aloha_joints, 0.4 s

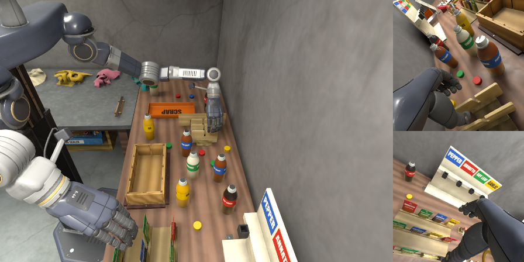R joints 82 70 -50 105 71 -96 8, 431 -411 350, 0 0 -100, 100 0 0, 96, tips 15 -12 123, 21 106 124, 4 106 125, -13 107 122, -28 104 102. L joints 29 60 -42 39 73 -86 -83, 603 239 114, -1 0 -100, -20 98 0, 47, tips 15 -15 125, 21 -78 126, 4 -78 125, -12 -78 122, -27 -82 109. Torso joints 644. Base. Camera 636 -624 834, -8 75 -66, 99 14 4
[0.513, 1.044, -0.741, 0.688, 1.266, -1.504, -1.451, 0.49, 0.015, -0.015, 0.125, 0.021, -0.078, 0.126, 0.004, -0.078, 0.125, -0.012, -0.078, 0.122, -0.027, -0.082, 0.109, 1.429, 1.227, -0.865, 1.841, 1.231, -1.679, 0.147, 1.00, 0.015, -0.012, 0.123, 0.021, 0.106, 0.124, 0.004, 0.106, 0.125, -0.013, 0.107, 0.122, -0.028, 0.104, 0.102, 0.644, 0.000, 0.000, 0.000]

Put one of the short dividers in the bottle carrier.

[0.507, 1.037, -0.740, 0.676, 1.263, -1.490, -1.463, 0.24, 0.015, -0.028, 0.124, 0.021, -0.064, 0.126, 0.004, -0.066, 0.125, -0.012, -0.066, 0.122, -0.028, -0.068, 0.109, 1.429, 1.227, -0.865, 1.841, 1.231, -1.679, 0.147, 1.00, 0.015, -0.012, 0.123, 0.021, 0.106, 0.124, 0.004, 0.106, 0.125, -0.013, 0.107, 0.122, -0.028, 0.104, 0.102, 0.644, 0.000, 0.000, 0.000]
